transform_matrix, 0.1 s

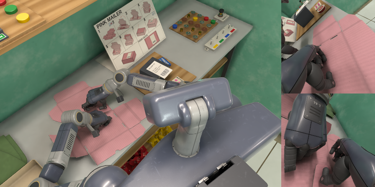R 592 18 21, 6 20 -98, 33 92 21, 26, tips 17 18 106, 16 75 108, 6 44 74, -10 41 66, -22 39 59. L 490 38 -4, 1 0 -100, -20 98 0, 18, tips 16 -24 104, 17 -71 105, 6 -44 73, -10 -41 65, -21 -39 59. Base. Camera -184 289 1117, 52 -36 -78, -58 -81 -1
right matrix: -0.943 0.327 0.065 0.592 0.333 0.922 0.195 0.018 0.004 0.206 -0.979 0.021; gripper: 0.026; thumb: 0.017 0.018 0.106; index: 0.016 0.075 0.108; middle: 0.006 0.044 0.074; ring: -0.010 0.041 0.066; little: -0.022 0.039 0.059
left matrix: -0.981 -0.196 0.012 0.490 -0.196 0.981 -0.002 0.038 -0.011 -0.004 -1.000 -0.004; gripper: 0.018; thumb: 0.016 -0.024 0.104; index: 0.017 -0.071 0.105; middle: 0.006 -0.044 0.073; ring: -0.010 -0.041 0.065; little: -0.021 -0.039 0.059
base: 0.000 0.000 0.000

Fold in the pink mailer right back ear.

right matrix: -0.943 0.328 0.057 0.593 0.333 0.930 0.157 0.017 -0.002 0.168 -0.986 0.019; thumb: 0.016 0.019 0.106; index: 0.017 0.075 0.108; little: -0.021 0.039 0.059
left matrix: -0.981 -0.192 0.001 0.489 -0.192 0.981 -0.001 0.041 -0.001 -0.001 -1.000 -0.020; gripper: 0.025; thumb: 0.016 -0.019 0.106; index: 0.016 -0.075 0.108; middle: 0.006 -0.044 0.074
